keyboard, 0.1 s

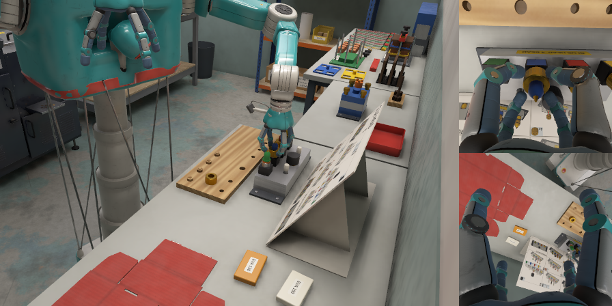R -182 193 676, 0 100 0, 68 0 73, 126, tips 0 -73 123, 72 0 123, 0 72 123, -72 0 123. L 164 531 960, 0 100 0, -33 0 94, 39, tips 0 26 123, 26 0 123, 0 -26 123, -26 0 123. Base. Camera 1434, 3 50 87, 100 -6 0

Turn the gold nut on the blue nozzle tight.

L> f1 w1
